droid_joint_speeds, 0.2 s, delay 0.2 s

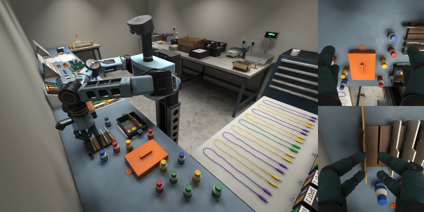R joints 100 1 -122 60 -63 69 50, 544 -8 116, -2 0 -100, -100 0 2, 20, tips 19 -17 130, 19 18 131, -19 18 131, -19 -18 131. L joints 127 39 -123 81 -61 87 -57, 535 247 304, 0 0 -100, 0 -100 0, 112, tips 19 66 131, 19 -66 131, -19 -66 131, -19 66 131. Torso joints 715. Base. Camera 563 776 768, -49 -65 -57, -79 62 -3

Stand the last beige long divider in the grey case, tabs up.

[-0.01, -0.01, 0.00, -0.02, 0.00, 0.00, -0.01, 0.82, 0.000, 0.000, 0.000, 0.000, 0.000, 0.000, 0.000, 0.000, 0.000, 0.000, 0.000, 0.000, 0.00, 0.00, 0.00, -0.01, 0.00, 0.00, -0.01, 0.00, 0.000, 0.000, 0.000, 0.000, 0.000, 0.000, 0.000, 0.000, 0.000, 0.000, 0.000, 0.000, 0.000, 0.000, 0.000, 0.00]
